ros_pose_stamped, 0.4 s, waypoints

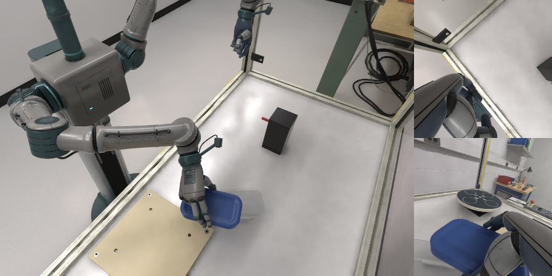R 714 -75 1028, 44 11 -89, 46 -88 11, 91, tips 20 -3 122, 24 104 119, 5 102 123, -8 28 64, -17 31 57. L 451 430 1175, 12 -81 -57, 6 -57 82, 10, tips 18 -27 104, 18 -68 105, 6 -36 86, -9 -31 79, -18 -32 70. Camera 913 -362 1715, -40 53 -75, 78 62 2
right_pose: {position: {x: 0.7138, y: -0.0746, z: 1.0279}, orientation: {x: -0.941, y: -0.243, z: -0.235, w: 0.000}}
right_gripper: {position: 0.0910}
right_thumb: {thumb_x: 0.0201, thumb_y: -0.0027, thumb_z: 0.1224}
right_index: {index_x: 0.0237, index_y: 0.1045, index_z: 0.1187}
right_middle: {middle_x: 0.0051, middle_y: 0.1020, middle_z: 0.1228}
right_ring: {ring_x: -0.0077, ring_y: 0.0284, ring_z: 0.0638}
right_little: {little_x: -0.0172, little_y: 0.0308, little_z: 0.0565}
left_pose: {position: {x: 0.4511, y: 0.4303, z: 1.1754}, orientation: {x: 0.885, y: 0.054, z: 0.037, w: 0.461}}
left_gripper: {position: 0.0101}
left_thumb: {thumb_x: 0.0175, thumb_y: -0.0269, thumb_z: 0.1037}
left_index: {index_x: 0.0175, index_y: -0.0682, index_z: 0.1052}
left_middle: {middle_x: 0.0065, middle_y: -0.0358, middle_z: 0.0862}
left_ring: {ring_x: -0.0091, ring_y: -0.0314, ring_z: 0.0787}
left_little: {little_x: -0.0185, little_y: -0.0321, little_z: 0.0704}

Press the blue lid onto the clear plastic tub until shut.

right_pose: {position: {x: 0.6865, y: -0.1201, z: 1.0265}, orientation: {x: -0.954, y: -0.163, z: -0.244, w: -0.057}}
right_gripper: {position: 0.0769}
right_thumb: {thumb_x: 0.0191, thumb_y: 0.0106, thumb_z: 0.1232}
right_index: {index_x: 0.0237, index_y: 0.0984, index_z: 0.1208}
right_middle: {middle_x: 0.0061, middle_y: 0.0949, middle_z: 0.1238}
right_ring: {ring_x: -0.0079, ring_y: 0.0285, ring_z: 0.0624}
right_little: {little_x: -0.0159, little_y: 0.0310, little_z: 0.0572}
left_pose: {position: {x: 0.4510, y: 0.4303, z: 1.1754}, orientation: {x: 0.885, y: 0.054, z: 0.037, w: 0.460}}
left_gripper: {position: 0.0105}
left_thumb: {thumb_x: 0.0175, thumb_y: -0.0270, thumb_z: 0.1042}
left_index: {index_x: 0.0174, index_y: -0.0680, index_z: 0.1052}
left_middle: {middle_x: 0.0065, middle_y: -0.0359, middle_z: 0.0865}
left_ring: {ring_x: -0.0092, ring_y: -0.0312, ring_z: 0.0783}
left_little: {little_x: -0.0181, little_y: -0.0324, little_z: 0.0710}
